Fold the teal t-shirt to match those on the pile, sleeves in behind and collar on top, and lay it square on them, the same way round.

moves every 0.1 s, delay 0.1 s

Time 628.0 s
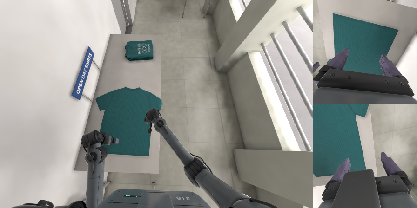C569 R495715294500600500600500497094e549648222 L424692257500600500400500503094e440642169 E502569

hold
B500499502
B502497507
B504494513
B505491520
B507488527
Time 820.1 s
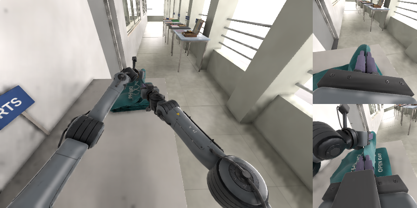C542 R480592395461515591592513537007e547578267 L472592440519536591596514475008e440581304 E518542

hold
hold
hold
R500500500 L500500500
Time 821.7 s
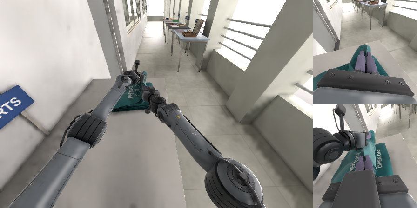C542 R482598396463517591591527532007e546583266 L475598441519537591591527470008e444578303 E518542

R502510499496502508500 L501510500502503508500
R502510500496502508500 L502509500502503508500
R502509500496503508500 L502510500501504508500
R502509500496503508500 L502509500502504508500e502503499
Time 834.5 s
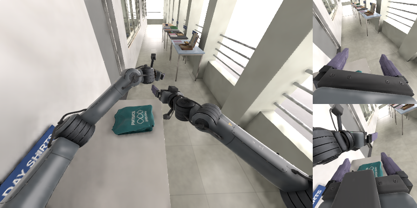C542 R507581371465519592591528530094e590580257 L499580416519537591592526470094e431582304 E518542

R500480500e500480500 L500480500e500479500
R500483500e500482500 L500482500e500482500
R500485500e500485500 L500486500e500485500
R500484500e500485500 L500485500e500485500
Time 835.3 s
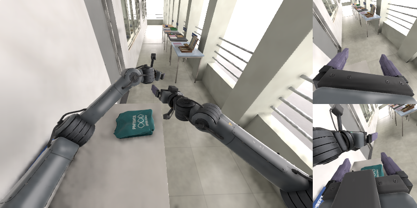C542 R507580371465519592591528530094e590580257 L499580416519537591592526470094e430581304 E518542

R500482500e500481500 L500482500e500482500
R500483500e500483500 L500483500e500484500
R500486500e500485500 L500487500e500484499
R500490500e500486500 L500490500e499486499
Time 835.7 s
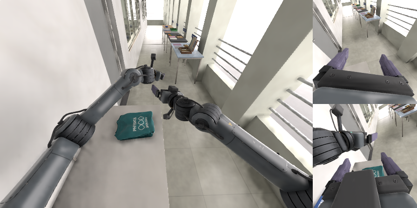C542 R507581371465519592591528530094e590580257 L500581416519537591592526470094e430581304 E518542

R500494500e501489500 L499493500e499490499
R500497500e500496500 L500497500
L500498500
hold
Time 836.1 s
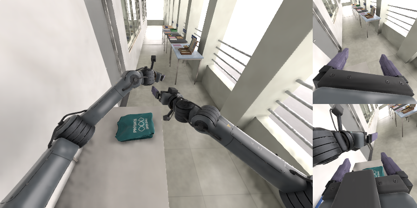C542 R507583371465519592591528530094e590580257 L499582416519537591592526470094e430582304 E518542

hold
hold
hold
hold
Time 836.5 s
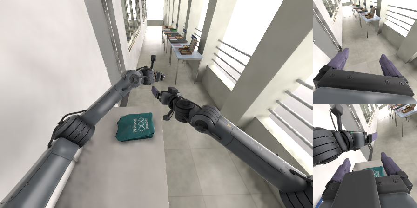C542 R507582371465519592591528530094e590580257 L499582416519537591592526470094e430582304 E518542

hold
hold
hold
hold
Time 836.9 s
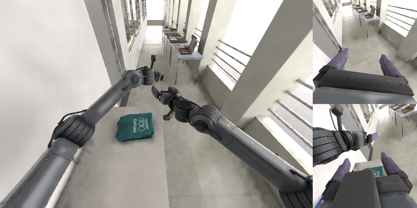C542 R507582371465519592591528530094e590580257 L499582416519537591592526470094e430582304 E518542

done
